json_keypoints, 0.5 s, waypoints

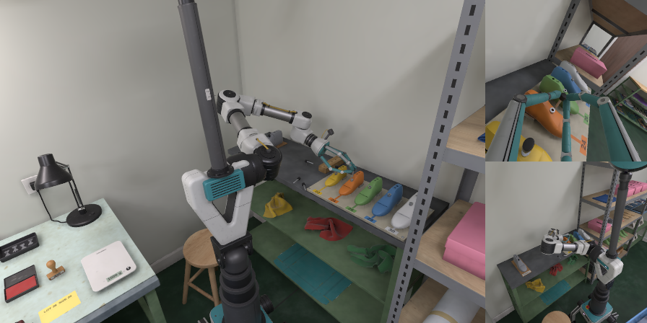R 11 -599 103, -89 -26 -37, -29 96 2, 7, tips 0 -18 200, 5 4 199, -5 4 198. Base. Camera -764 304 813, 78 -39 -49, -49 -87 -9
{"arm": {"points": [118.2, -568.2, 148.0, 15.2, -612.6, 103.1, 7.3, -586.4, 103.5], "thumb": [0.0, -18.4, 200.2], "index": [4.9, 3.5, 198.6], "middle": [-4.6, 3.5, 198.4]}, "base": [0.0, 0.0, 0.000]}

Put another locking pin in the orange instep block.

{"arm": {"points": [119.8, -568.9, 138.9, 16.2, -610.4, 93.6, 10.5, -591.2, 93.6], "thumb": [0.0, -5.0, 196.3], "index": [-3.4, -7.2, 193.8], "middle": [2.8, -6.3, 193.9]}, "base": [-0.1, -0.6, 0.000]}
